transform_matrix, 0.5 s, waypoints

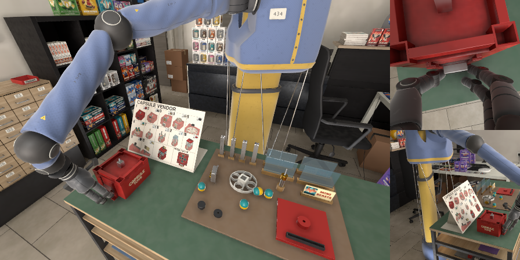R 618 -805 43, -30 18 -94, 63 77 -5, 41, tips 0 -33 177, 15 35 179, -15 26 178. Base. Camera 1083 -393 650, -84 -3 -55, -3 100 -2
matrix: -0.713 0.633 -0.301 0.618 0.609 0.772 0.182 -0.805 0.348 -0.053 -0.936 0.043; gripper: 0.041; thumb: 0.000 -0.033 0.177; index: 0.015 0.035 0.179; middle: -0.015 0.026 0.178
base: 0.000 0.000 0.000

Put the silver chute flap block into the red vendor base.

matrix: -0.713 0.634 -0.300 0.618 0.609 0.772 0.183 -0.805 0.348 -0.052 -0.936 0.042; gripper: 0.056; thumb: 0.000 -0.040 0.177; index: 0.015 0.039 0.178; middle: -0.015 0.036 0.178
